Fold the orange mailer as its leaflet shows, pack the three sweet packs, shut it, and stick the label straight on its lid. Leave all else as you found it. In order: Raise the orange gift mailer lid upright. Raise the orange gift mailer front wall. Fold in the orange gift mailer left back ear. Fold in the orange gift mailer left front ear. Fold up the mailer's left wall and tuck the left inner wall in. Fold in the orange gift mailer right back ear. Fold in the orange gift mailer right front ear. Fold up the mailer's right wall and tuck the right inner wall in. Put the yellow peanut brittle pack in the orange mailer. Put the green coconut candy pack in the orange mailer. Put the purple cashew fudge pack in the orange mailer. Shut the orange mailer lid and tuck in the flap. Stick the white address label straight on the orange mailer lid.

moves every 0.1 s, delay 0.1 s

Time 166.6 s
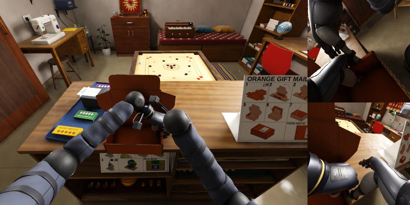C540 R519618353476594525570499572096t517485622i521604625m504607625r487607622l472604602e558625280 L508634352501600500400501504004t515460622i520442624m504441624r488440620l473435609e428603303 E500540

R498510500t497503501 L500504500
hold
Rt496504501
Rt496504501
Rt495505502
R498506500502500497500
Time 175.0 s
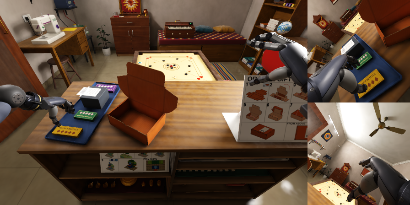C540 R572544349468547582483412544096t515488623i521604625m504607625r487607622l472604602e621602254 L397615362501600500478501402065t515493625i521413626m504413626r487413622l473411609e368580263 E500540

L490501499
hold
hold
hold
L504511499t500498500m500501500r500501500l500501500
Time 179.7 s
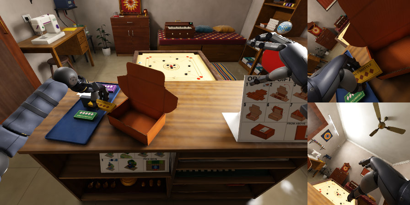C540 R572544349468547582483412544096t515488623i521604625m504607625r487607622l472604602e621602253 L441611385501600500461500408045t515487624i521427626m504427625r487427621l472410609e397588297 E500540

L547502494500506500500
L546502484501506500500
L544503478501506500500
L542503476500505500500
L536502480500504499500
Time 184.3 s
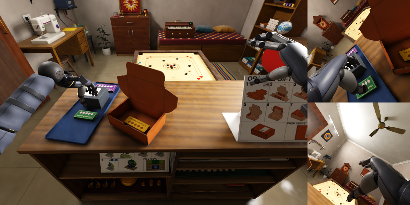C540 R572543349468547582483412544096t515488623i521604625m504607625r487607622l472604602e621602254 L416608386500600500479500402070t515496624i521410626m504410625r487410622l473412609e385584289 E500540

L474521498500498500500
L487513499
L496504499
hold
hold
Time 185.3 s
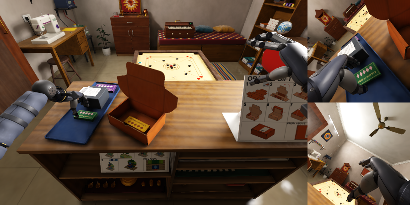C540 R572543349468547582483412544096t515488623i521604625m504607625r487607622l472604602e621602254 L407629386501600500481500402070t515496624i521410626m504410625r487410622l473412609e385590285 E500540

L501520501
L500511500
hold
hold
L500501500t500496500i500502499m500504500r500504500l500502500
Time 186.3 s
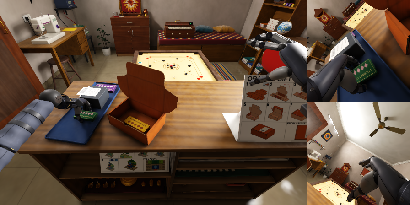C540 R572543349468547582483412544096t515488623i521604625m504607625r487607622l472604602e621602254 L407634386501600500481500402058t515491624i521418625m504417625r487418622l474418611e386592284 E500540

Lt500495500i500505500m500505500r500505500l499492498
Lt500495500i500505500m500505500r500505500
Lt501500500i500505500m500505500r500505500
Li500499500m500505500r500499500
Lt500496500i500501500m500499500r500501500
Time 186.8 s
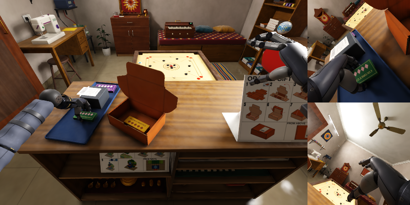C540 R572543349468547582483412544096t515488623i521604625m504607625r487607622l472604602e621602254 L407634386501600500481500402053t515490624i521422625m504423625r487423622l472410609e386592284 E500540

Lt500489500i500503500m500499500
Lt500484499i500506500m500501500
Lr500502500
Li500508499m500504499
Lm500505499
Lr500503499
Lm500504499
hold
L500500500
L499491498
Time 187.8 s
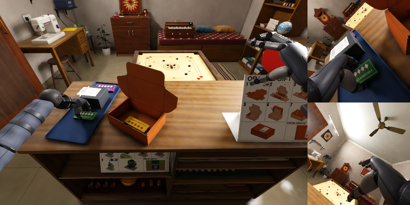C540 R572543349468547582483412544096t515488623i521604625m504607625r487607622l472604602e621602254 L407634386501600500481500402050t515488625i521422625m504423625r487423621l472410609e386592285 E500540

L499479497
L499467497t499486498
L500461498
L505456500500501500500
L511456501500503500500e500483510
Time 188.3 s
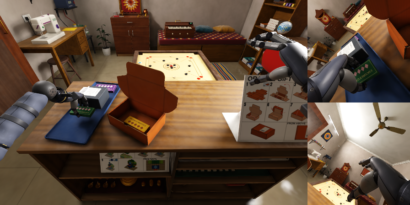C540 R572543349468547582483412544096t515488623i521604625m504607625r487607622l472604602e621602254 L407619385501600500481500402050t515488624i521422625m504423625r487423621l472410609e384586286 E500540

L526469503500505500500e506488513
L541485504500507500500e513496516
L549498505500509500500
L550504505500509500500
L550505504500509500500
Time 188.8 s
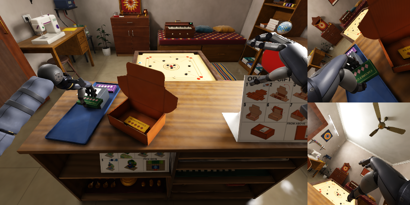C540 R572544349468547582483412544096t515488623i521604625m504607625r487607622l472604602e621602253 L429610387501600500467500406050t515488624i521423625m504423625r487423621l472410609e391585294 E500540

L549505503500509500500
L549505499500508500500
L549505494500508500500
L547503486500507500500
L545503479500506499500
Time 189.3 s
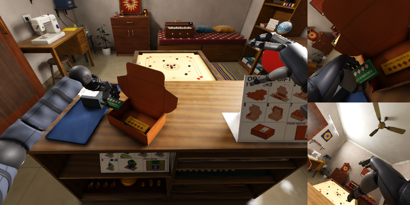C540 R572544349468547582483412544096t515488623i521604625m504607625r487607622l472604602e621602253 L456612384500600500453500412050t515488624i521423625m504423625r487423621l472410609e402588300 E500540

L544502476500505499500
L542502476500505500500e509505503
L536502480500504500500
L526501485500503500500
L514500492
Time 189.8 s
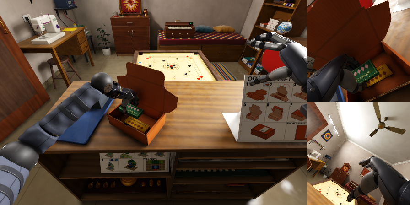C540 R572544349468547582483412544096t515488623i521604625m504607625r487607622l472604602e621602254 L475613374500600500446500416050t515488624i521423625m504423625r487423621l472410609e407592302 E500540

L504500497
hold
hold
L500513500
L500527500
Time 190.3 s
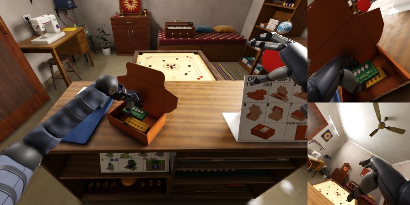C540 R572544349468547582483412544096t515488623i521604625m504607625r487607622l472604602e621602254 L477616372500600500446500416050t515488624i521423625m504423625r487423621l472410609e407593301 E500540

L500531499
L500527499500499500500
L500523500
L500519500t499490499i500506499m501502500r500501500
L500510500t500496500i500502500m500501500
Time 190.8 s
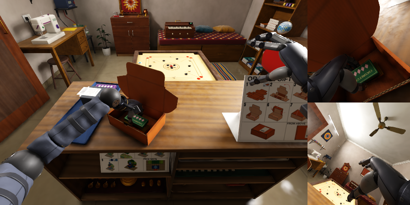C540 R572544349468547582483412544096t515488623i521604625m504607625r487607622l472604602e621602254 L478630372500600500446500416050t515488624i521423625m504422625r487423621l472410609e408599298 E500540

L500503499t500501500i500499500m500499500r500499500l500499500
Lt500502500i500498500m500498500r500498500l500498499
Lt500503500i500497500m500497500r500496500l500497499
Lt500504500i500496500m500496500r500495500l500495498
Lt500505500i500492500m500492500r500491500l499493497
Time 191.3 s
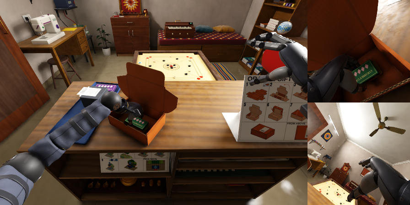C540 R572544349468547582483412544096t515488623i521604625m504607625r487607622l472604602e621602254 L478631372500600500446500416056t515491624i521420625m504420625r487420621l473409608e408599297 E500540

Lt500503500l500497499
Ll499500500
Ll500502501
Ll500504501
hold
hold
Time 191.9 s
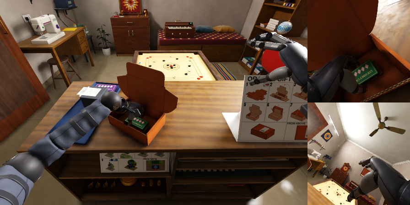C540 R572544349468547582483412544096t515488623i521604625m504607625r487607622l472604602e621602254 L478631372500600500446500416067t515495624i521412625m504412625r487412621l473410609e408599297 E500540

L500483500
L499465500i500499500m500499500r500499500
L496454500501499500500
L491453501501498499500t500504500i500496500m500496500r500496500l500497499
L478458501503496498500i500496500m500496500
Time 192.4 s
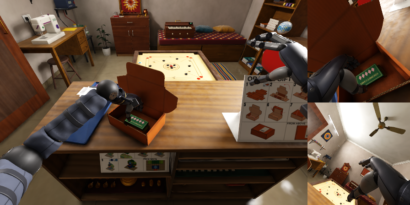C540 R572544349468547582483412544096t515488623i521604625m504607625r487607622l472604602e621602254 L476613372501600501448501415070t515496625i521411626m504411625r487410621l472409608e406592301 E500540

L465466502506493498500t500504500i500496500m500496500r500496500l500497499
L457471500507491497500t500505500i500495500m500495500r500495500l500496499
L456474495507490497500l500496499e467492480
L458478484506491497500t500504500i500496500m500496500r500496500l500497499e465493474
L461482474505492497500t500504500i500496500m500496500r500496500l500497499e463494467
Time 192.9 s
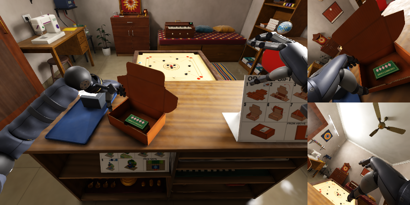C540 R572544349468547582483412544096t515488623i521604625m504607625r487607622l472604602e621602254 L454597370505599514462515409084t515503624i521403626m504404625r487403622l472403606e390588291 E500540

L462484469505493498500
L463484468505493498500m500498500r500498500l500497499
L470486473504494498500
L477490479503496499500
L488495489501498499500
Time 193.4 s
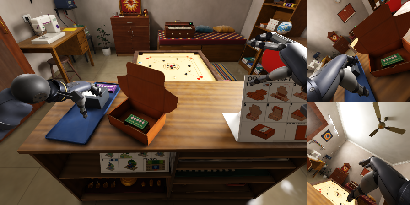C540 R572543349468547582483412544096t515488623i521604625m504607625r487607622l472604602e621602254 L436589356507597524474525407090t514506624i521400626m504401625r487400622l472400605e373583272 E500540

hold
hold
hold
hold
R492492507502501501500
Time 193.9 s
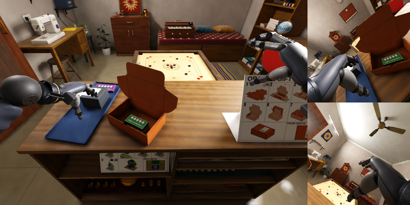C540 R572543349468547582483412543096t515488623i521604625m504607625r487607622l472604602e621602254 L436589355507597523475524406090t514506624i521400626m504401625r487400622l472400605e372582271 E500540

R484485516504502501500
R478481523506503502500
R475479525506504502500
R473477525507505502500 L499500500
R473476524507505502500
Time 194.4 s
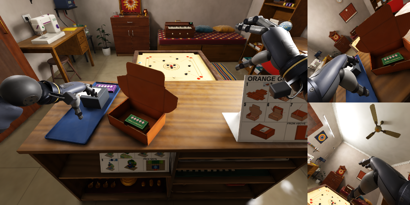C540 R559532362472536589489407534096t515488623i521604625m504607625r487607622l472604602e610603276 L435589355507597523475524406090t514506624i521400626m504401625r487400622l472400605e372582271 E500540

R474477524507504502500
R475478523507504502500
R479482519506503502500
R485486514504502502500
R493493507502502501500
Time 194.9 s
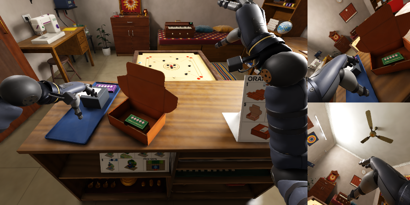C540 R549522373476527593493404526096t515488623i521604625m504607625r487607622l472604602e592601293 L435589355507597523475524406090t514506624i521400626m504401625r487400622l472400605e372582271 E500540

R498498502501501500500
hold
hold
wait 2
R501500500
R502500500
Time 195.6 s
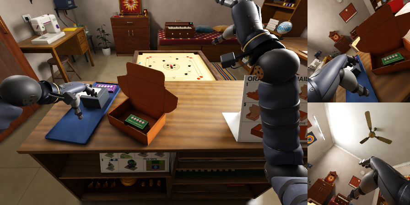C540 R548521373477526594494403525096t515488623i521604625m504607625r487607622l472604602e591601294 L435589355507597523475524406090t514506624i521400626m504401625r487400622l472400605e372582271 E500540

hold
hold
hold
R500497499 L500498500
R500491499e497493501 L500492500e500492500
R500486500e497487500 L500486500e500486500
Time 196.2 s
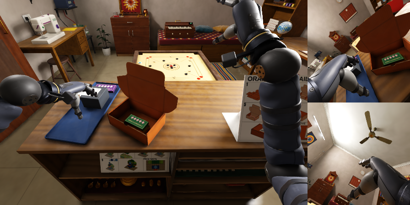C540 R549521373477526594494403525096t515488623i521604625m504607625r487607622l472604602e591601294 L435588355507597523474524406090t514506624i521400626m504401625r487400622l472400605e372582271 E500540

R500486500e499487499 L500485499e500485500
R500492499e500492499 L501492499e500492500
R500498500
hold
hold
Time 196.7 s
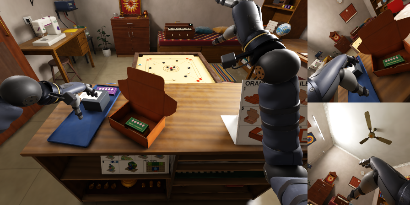C540 R549521373477526594494403525096t515488623i521604625m504607625r487607622l472604602e591602294 L436589355507597523474524406090t514506624i521400626m504401625r487400622l472400605e372582271 E500540

hold
hold
E510500
E533499
E564498
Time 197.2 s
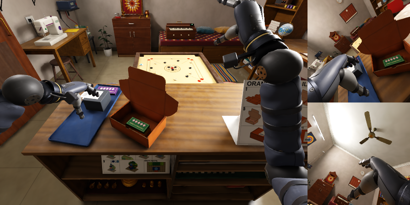C540 R559521369484526595496403526096t515488623i521604625m504607625r487607622l472604602e595602287 L445589359509597523467524409090t514506624i521400626m504401625r487400622l472400605e376582280 E504540

E597497
E624496
E642496
E648496
E643496
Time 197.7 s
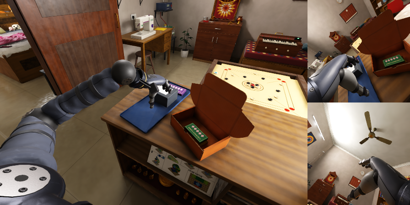C539 R628522308542526587511403523096t515488623i521604625m504607625r487607622l472604602e610602221 L529589366520597513421524444090t514506624i521400626m504401625r487400622l472400605e427583342 E540539

E626496
E600497
E566498
hold
hold
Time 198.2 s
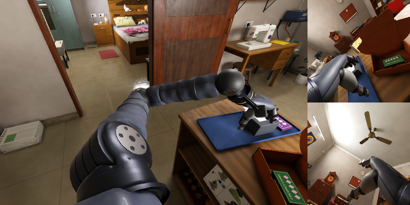C538 R649522235580526555521403515096t515488623i521604625m504607625r487607622l472604602e590602167 L592589334524597502403524490090t514506624i521400626m504401625r487400622l472400605e491583363 E569538

hold
hold
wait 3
B500500502
B500500509
B500500519
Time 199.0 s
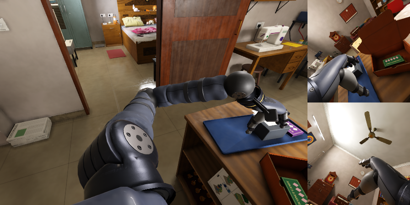C538 R649522232580526554522403514096t515488623i521604625m504607625r487607622l472604602e590602166 L593589332524597501403524492090t514506624i521400626m504401625r487400622l472400605e492583363 E570538

B500500528
L499500502 B500500536
B500500544
R500500501 L499500501 B500500552
B500500558
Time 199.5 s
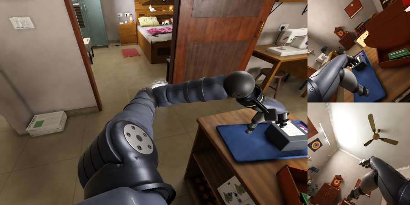C538 R649522232580526554522403515096t515488623i521604625m504607625r487607622l472604602e591602168 L593589332524597501403524492090t515506624i521400626m504401625r487400622l472400605e490583363 E570538

R499499502 B500500564
L499500500 B500500569
B500500574
B500500577
L499499500 B500500579
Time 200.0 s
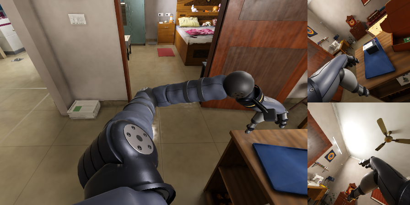C538 R649522233580526554522403515096t515488623i521604625m504607625r487607622l472604602e591602169 L593590333524597501403524492090t514506624i521400626m504401625r487400622l472400605e488583363 E570538

B500500580
B500500581
L500500500 B500500581
B500500579
B500500575
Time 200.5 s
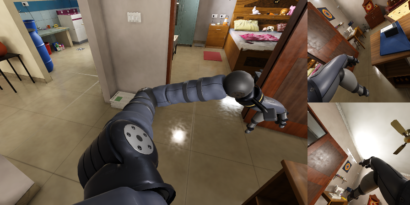C538 R649522233580526554522403515096t515488623i521604625m504607625r487607622l472604602e589602166 L593589333524597501403524492090t514506624i521400626m504401625r487400622l472400605e492583363 E570538

B500500571
B500500566
B500500561
B500500555
R500500499 B500500548
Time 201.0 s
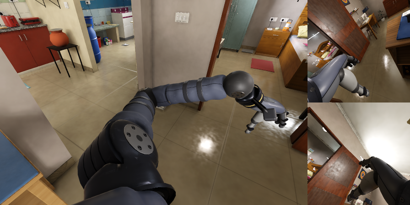C538 R649522233580526553522403515096t515488623i521604625m504607625r487607622l472604602e590602166 L593589333524597501403524492090t514506624i521400626m504401625r487400622l472400605e492583363 E570538

B500500539
R500500498 B500500531
L501500498 B500500522
B500500513
R500500498 B501500505
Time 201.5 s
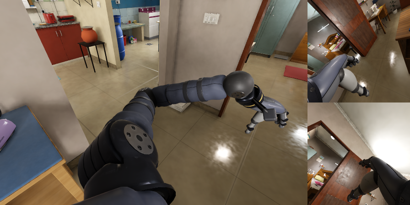C538 R649522232580526553521403515096t515488623i521604625m504607625r487607622l472604602e590602166 L593590332524597501403524492090t514506624i521400626m504401625r487400622l472400605e493583363 E570538

L501499499 B507500501
B518500500
B530500500
B540500500
B549500500
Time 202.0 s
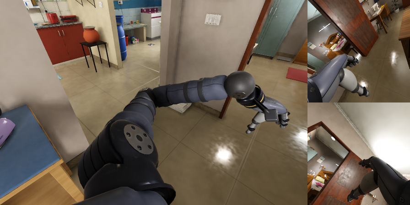C538 R649521232580526553521403514096t515488623i521604625m504607625r487607622l472604602e592602167 L594589332525597501403525492090t514506624i521400626m504401625r487400622l472400605e496583364 E570538

B556500500
B561500501
B564500501
B564500501
B562500500
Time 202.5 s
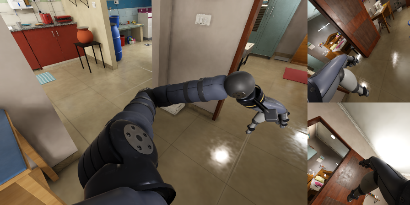C538 R649522232580526554522403515096t515488623i521604625m504607625r487607622l472604602e593602167 L593589332524597501403524492090t514506624i521400626m504401625r487400622l472400605e496583364 E570538

B558500500
B553500500
B545500501
B535500501
B523500500
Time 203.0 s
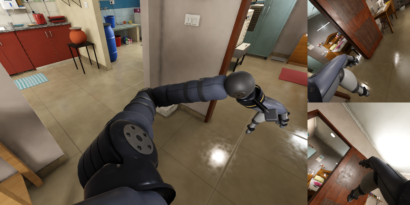C538 R649522232580526554522404515096t515488623i521604625m504607625r487607622l472604602e588602165 L593590332524597501403524492090t514506624i521400626m504401625r487400622l472400605e492583363 E570538

B511500500
B503500498
B500500493
B499500485
L501501500 B500500476
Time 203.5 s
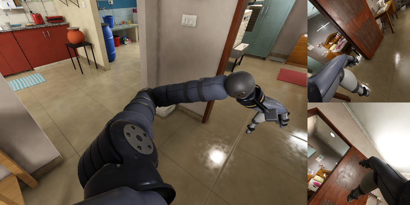C538 R649522232580526554521403515096t515488623i521604625m504607625r487607622l472604602e589602165 L594589332524597501403524492090t514506624i521400626m504401625r487400622l472400605e495583363 E570538

B500500469
R501500498 L501500499 B500500463
B500500458
L500499499 B500500451
R500500499 B500500445
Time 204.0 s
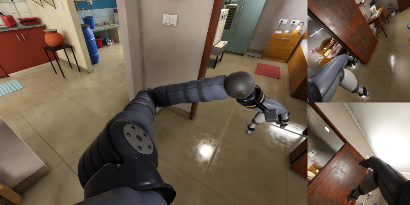C538 R650522232580526554521403515096t515488623i521604625m504607625r487607622l472604602e588602163 L594589332524597501403524492090t514506624i521400626m504401625r487400622l472400605e496583363 E570538

B500500440
B500500436
L500500499 B500500431
B500500427
R500500499 B500500424
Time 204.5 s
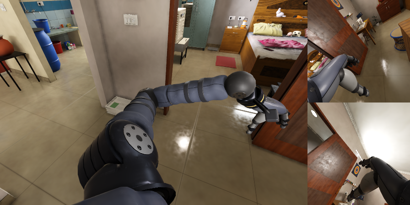C538 R650522232580526554522403515096t515488623i521604625m504607625r487607622l472604602e588602162 L594589332524597501403524492090t514506624i521400626m504401625r487400622l472400605e498583362 E570538

B500500421
B500500419
L500499499 B500500417
B500500417
B500500417
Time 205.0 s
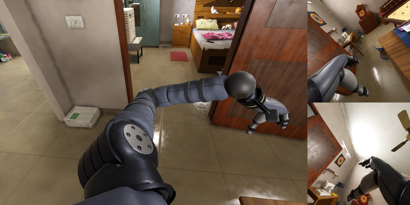C538 R650522232580526554522403515096t515488623i521604625m504607625r487607622l472604602e587602162 L594589332524597501403524492090t515506624i521400626m504401625r487400622l472400605e498583362 E570538

B500500418
B500500419
B500500420
B500500423
B500500427
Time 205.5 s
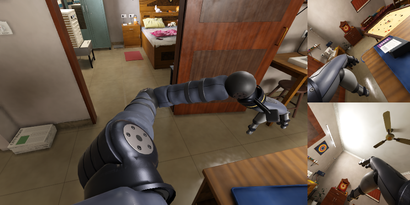C538 R650522232580526554522403515096t515488623i521604625m504607625r487607622l472604602e589602165 L594589332524597501403524492090t514506624i521400626m504401625r487400622l472400605e494583363 E570538

B500500431
L499500501 B500500435
B500500439
B500500445
B500500451
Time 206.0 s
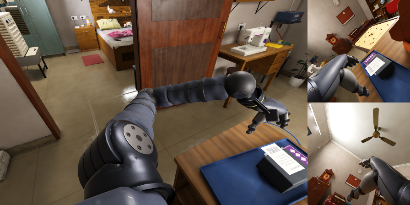C538 R650522232580526554522403515096t515488623i521604625m504607625r487607622l472604602e589602165 L594589332524597501403524492090t515506624i521400626m504401625r487400622l472400605e494583363 E570538

R499500501 B500500457
B500500464
L499500501 B500500471
R500500501 B500500478
B500500484
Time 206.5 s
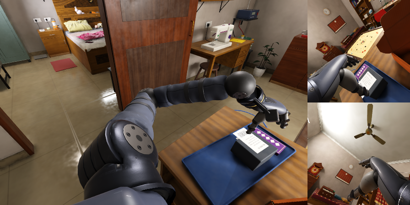C538 R649522232580526554522403514096t515488623i521604625m504607625r487607622l472604602e589602166 L594589332524597501403524492090t514506624i521400626m504401625r487400622l472400605e493583363 E570538

R500499502 L499500501 B500500492
hold
R499500501
hold
R500500499
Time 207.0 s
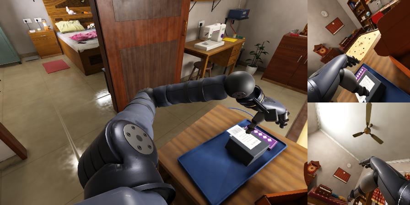C538 R649522232580526554521403515096t515488623i521604625m504607625r487607622l472604602e589602166 L593589332524597501403524492090t514506624i521400626m504401625r487400622l472400605e493583363 E570538

hold
hold
hold
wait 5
E493501
E473503
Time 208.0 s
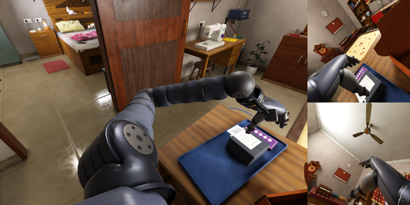C538 R649522235580526555521403515096t515488623i521604625m504607625r487607622l472604602e590602167 L592589334524597502403524490090t514506624i521400626m504401625r487400622l472400605e491583363 E569538

E442506
E409510
E383513
E368514
E366514
